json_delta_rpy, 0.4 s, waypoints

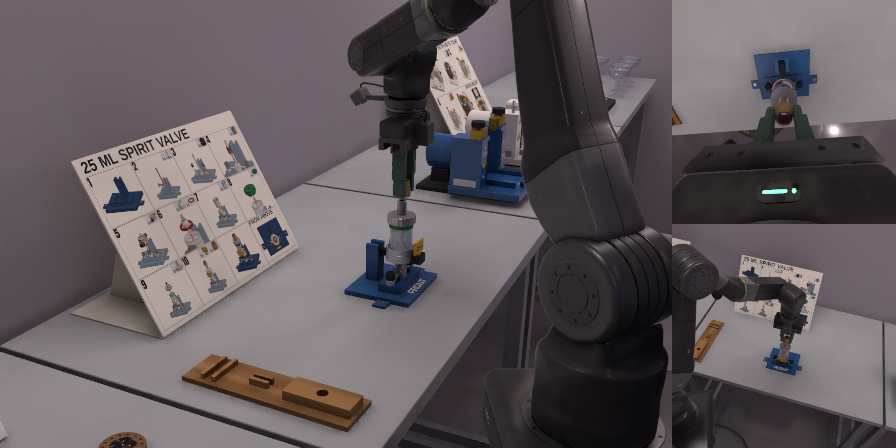R 266 -449 188, 0 0 -100, -43 -90 0, 25. Base. Camera 350 811 578, 2 -94 -34, -100 -2 0

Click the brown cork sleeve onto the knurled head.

{"arm": {"position": {"x": 0.7, "y": 0.4, "z": -17.1}, "grip": 0.00}, "base": {"forward": -0.2, "left": 0.1, "turn_left": 0.0}}
